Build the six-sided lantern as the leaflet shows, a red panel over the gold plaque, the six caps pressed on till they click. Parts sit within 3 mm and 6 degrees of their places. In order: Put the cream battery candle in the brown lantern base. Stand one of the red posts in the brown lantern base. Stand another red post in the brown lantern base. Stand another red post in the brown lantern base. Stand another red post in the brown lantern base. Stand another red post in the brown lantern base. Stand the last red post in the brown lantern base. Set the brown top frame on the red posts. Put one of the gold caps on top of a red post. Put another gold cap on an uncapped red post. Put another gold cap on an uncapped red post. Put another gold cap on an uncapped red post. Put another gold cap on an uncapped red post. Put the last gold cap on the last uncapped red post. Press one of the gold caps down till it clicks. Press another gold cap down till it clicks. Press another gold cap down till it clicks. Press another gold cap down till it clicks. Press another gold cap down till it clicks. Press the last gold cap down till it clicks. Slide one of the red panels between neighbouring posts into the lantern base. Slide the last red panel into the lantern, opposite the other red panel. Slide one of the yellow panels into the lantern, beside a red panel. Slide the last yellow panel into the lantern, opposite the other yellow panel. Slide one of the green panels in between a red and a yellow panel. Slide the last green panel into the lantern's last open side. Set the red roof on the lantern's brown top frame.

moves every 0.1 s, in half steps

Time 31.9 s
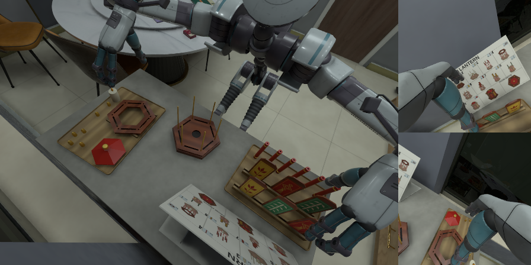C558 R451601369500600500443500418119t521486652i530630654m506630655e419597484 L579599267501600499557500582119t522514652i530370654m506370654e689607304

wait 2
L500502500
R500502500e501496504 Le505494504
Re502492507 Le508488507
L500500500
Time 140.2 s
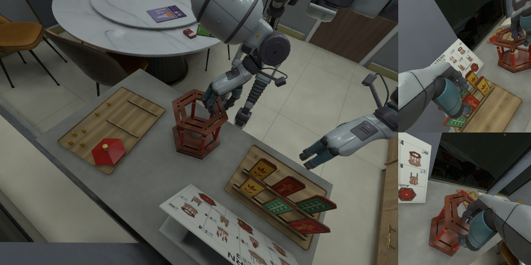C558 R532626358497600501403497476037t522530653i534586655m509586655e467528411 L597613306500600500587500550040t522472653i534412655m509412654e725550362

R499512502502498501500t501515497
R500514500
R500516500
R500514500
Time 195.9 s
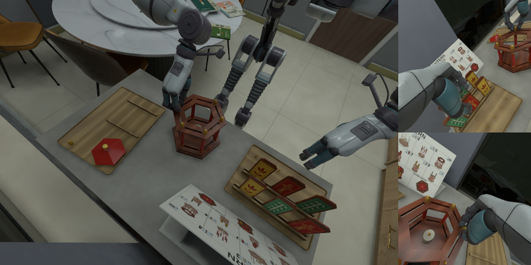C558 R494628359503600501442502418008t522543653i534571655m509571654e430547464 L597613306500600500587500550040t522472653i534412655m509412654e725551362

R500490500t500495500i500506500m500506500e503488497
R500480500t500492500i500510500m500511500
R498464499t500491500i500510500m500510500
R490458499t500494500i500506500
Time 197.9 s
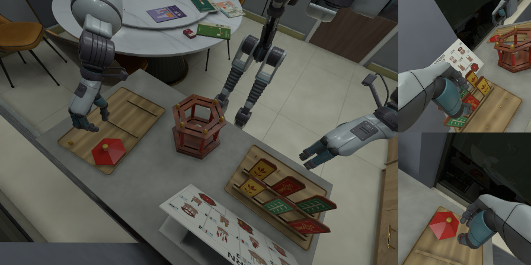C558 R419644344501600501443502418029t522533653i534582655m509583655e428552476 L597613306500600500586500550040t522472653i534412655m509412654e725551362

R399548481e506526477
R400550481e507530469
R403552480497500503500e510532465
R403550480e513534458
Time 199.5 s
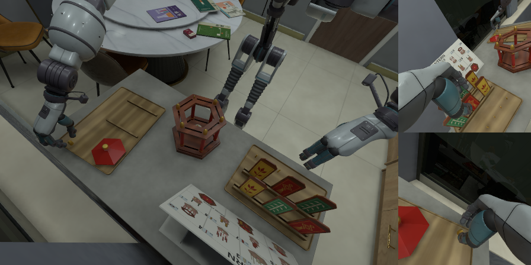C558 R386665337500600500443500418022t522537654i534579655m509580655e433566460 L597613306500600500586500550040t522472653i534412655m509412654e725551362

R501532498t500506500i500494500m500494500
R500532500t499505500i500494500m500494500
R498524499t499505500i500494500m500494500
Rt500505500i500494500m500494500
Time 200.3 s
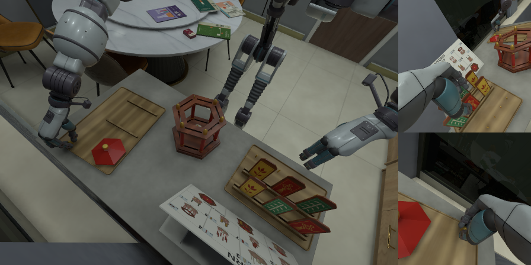C558 R386671337500600500443500418006t521543654i534567655m509571655e434570459 L597613306500600500587500550040t522472653i534412655m509412654e725551362

Rt501508498
Ri499499499
R500494500t500506498i500498499
R502484501i500497499e497482503
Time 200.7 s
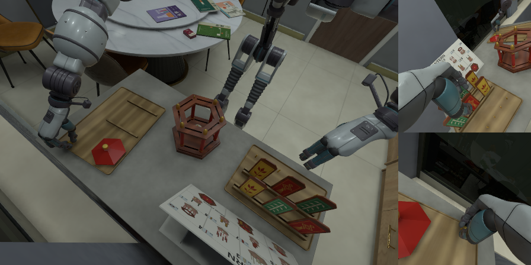C558 R386670337500600500443500418005t522545653i534568654m509571655e434570459 L597613306500600500586500550040t522472653i534412655m509412654e725551362

R513470505
R536458511
R561452520
R585444524m500495497
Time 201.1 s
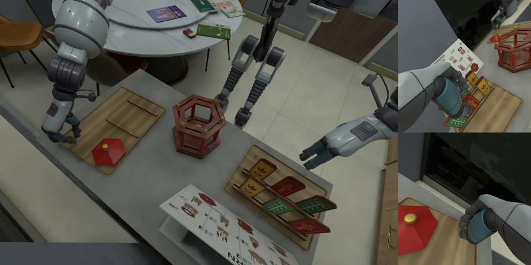C558 R394662339499600499443499418004t522545653i534568655m509571655e431564464 L597613306500600500587500550040t522472653i534412655m509412654e725550362

R596442528t499507498
R602444528t499508498i499497499e484460552
R604444529m500495498e488460547
R606446530e490466539
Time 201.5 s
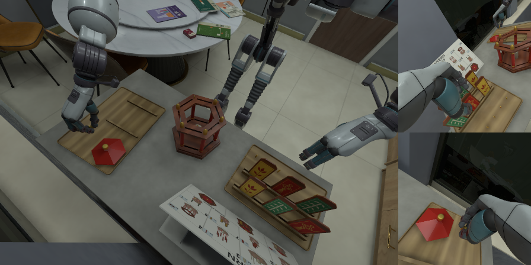C558 R414650345499600499443499418004t521545653i534568654m509571655e428556475 L597613306500600500587500550040t522472653i534412655m509412654e725551362

R606446530e494472536
R606448530e494476528
R606448530e496476522
R608452530e498478518
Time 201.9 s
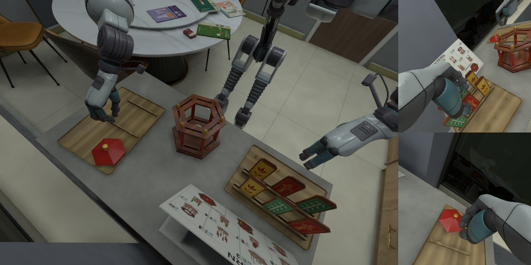C558 R435639352499600499443499418004t521545653i534568654m509571655e426551482 L597613306500600500587500550040t522472653i534412655m509412654e725551362

R609452528e499478508
R610454531e499480502
R610458531e501482498
R610456531e503482491
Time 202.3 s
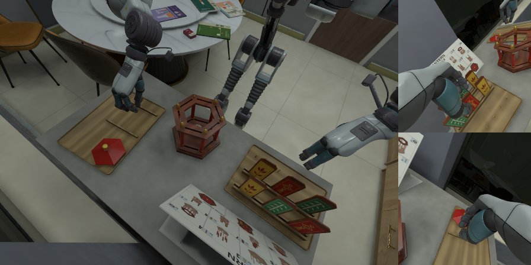C558 R457630358499600499443499418004t521545653i534568654m509571655e426547484 L597613306500600500587500550040t522472653i534412655m509412654e725551362

R611456529e504480482
R614466532e502486475
R613466530e506486466
R614468530e509486457
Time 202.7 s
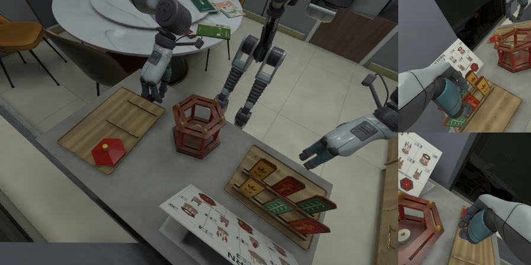C558 R479623364500600499443499418004t521545653i534568654m509571655e427544480 L597613306500600500587500550040t522472653i534412655m509412654e725551362

R614474530e513486447
R618486532e514492437
R611498529e516498431
R598512524502500501500e516508431
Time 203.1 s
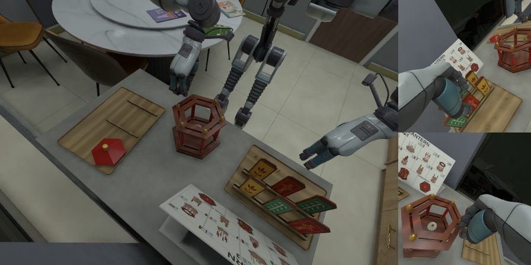C558 R499620370500600499443499418004t521545653i534568654m509571655e429542469 L597613306500600500586500550040t522472653i534412655m509412654e725550362

R572524519e514516443
R545524512e512514460
R521518506t499507498i500498500
R509508503t499505498i500499499m499495498
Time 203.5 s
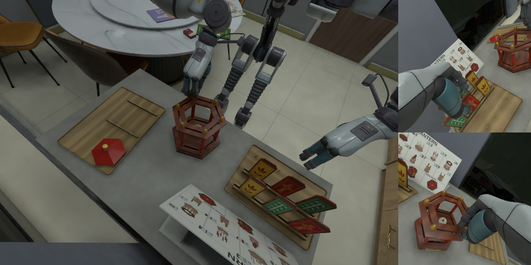C558 R510624373499600500442499418004t521545653i534568655m509571655e432545461 L597613306500600500587500550040t522472653i534412655m509412654e725551362

hold
Ri499499499
hold
hold
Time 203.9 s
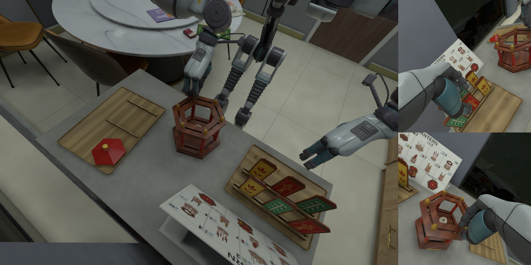C558 R510624373500600500443500418005t521545653i533568654m509571655e432545460 L597613306500600500587500550040t522472653i534412655m509412654e725550362

hold
hold
R500502500
R502502501501500503500
R501504503503500503500
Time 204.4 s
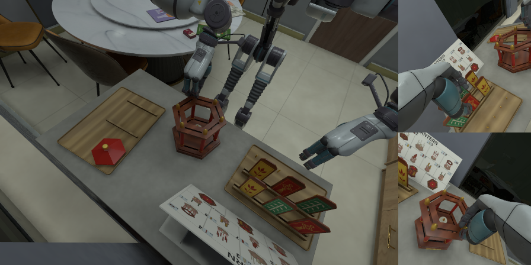C558 R510624374499600500443500418005t521545653i533568654m509571655e432545460 L597613306500600500586500550040t522472653i534412655m509412654e725550362

R501504503503500503500
R501510503
R502514501
R500518500
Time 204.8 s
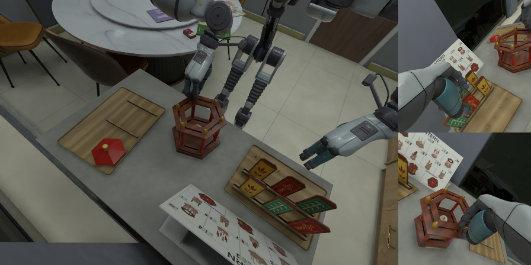C558 R510626374498600502443500418005t521545653i533568654m509571655e432546459 L597613306500600500586500550040t522472653i534412655m509412654e725550362

R500518500
R500512500
hold
hold
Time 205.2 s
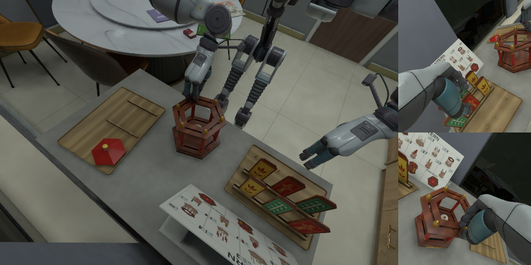C558 R510628374498600502443500418005t521545653i533568654m509571655e433548458 L597613306500600500587500550040t522472653i534412655m509412654e725550362

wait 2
R500500500t499503499i500499500m500498499
R500498500t500501500i500500501m500499500
Rt500499500i500501500m500501500
hold
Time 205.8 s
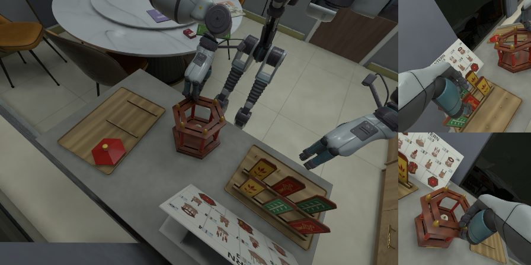C558 R510628374498600502443500418006t521544653i534568655m509572655e433548458 L597613306500600500587500550040t522472653i534412655m509412654e725550362

Rt500499500i500502500m500501500
Rt500499500i500502500m500502500
R500494500498500499500t500495500i500506500m500505500
R500486500499500497500i500507500m500506500
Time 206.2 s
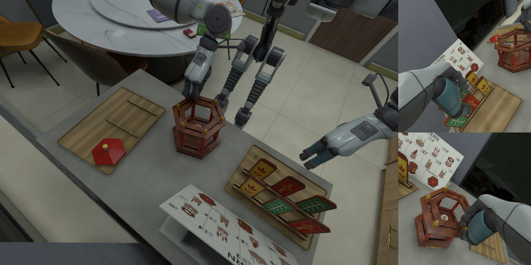C558 R510628374498600501443500418010t521542653i533571654m509574655e432548459 L597613306500600500586500550040t522472653i534412655m509412654e725550362

R499474502497500497500t500497500m500503500e495482513
R499464504
R499466504499500497500
R499476502
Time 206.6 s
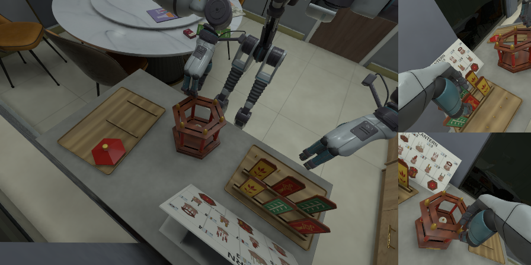C558 R510622374500600500443500418018t521539653i534577655m509577655e432544461 L597613306500600500587500550040t522472653i534412655m509412654e725551362

R499490502
hold
hold
hold
Rt501505500i500496500m500496500
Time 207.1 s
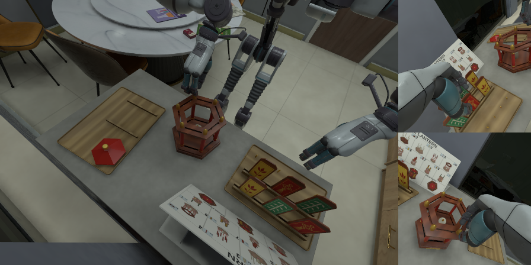C558 R510620375500600500443500418018t521539653i534577655m509577655e431544462 L597613306500600500586500550040t522472653i534412655m509412654e725551362

Rt501506500i500495500m500494500
Rt500506500i500495500
Rt500505500i500494500m500494500
Rt500505500i500495500m500494500
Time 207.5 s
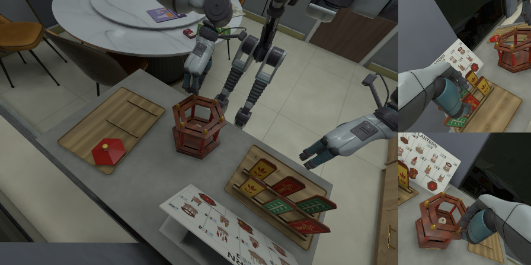C558 R510620375500600500443500418007t521544653i534572655m509572655e431544462 L597613306500600500586500550040t522472653i534412655m509412654e725551362

Rt500505500i500494500m500494500
Rt500505500i500495500
Rt500503499i500497499m500498499
R500504500t501512496i499493498m500494497
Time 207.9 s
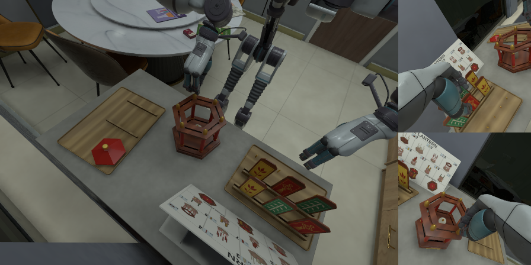C558 R510620375500600500443500418000t522550653i534565655m509565655e431544462 L597613306500600500586500550040t522472653i534412655m509412654e725551362

R500510500t502518493i498491496m499491495
R500520500t502523490i497488495m499488494
R500526500t502515495i498492497m499493497
R500528500t501507498i499496499m500497499
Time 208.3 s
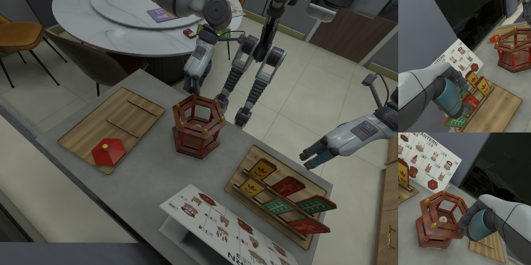C558 R510624375500600500443500418000t522554652i534563654m509563653e431546461 L597613306500600500586500550040t522472653i534412655m509412654e725551362

R498522499t500499500i500501500m500501500e501508498
R498516499t500503499i499499500m500499500
Ri499499500
R499508497
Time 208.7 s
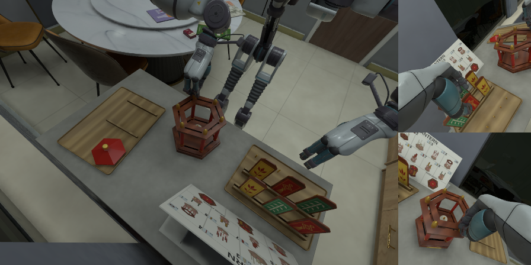C558 R510626375500600500443500418000t522552653i533563654m508562653e432547461 L597613307500600500587500550040t522472653i534412655m509412654e725550362

R499500497
R503486497
R506470496i500499499
R522466493
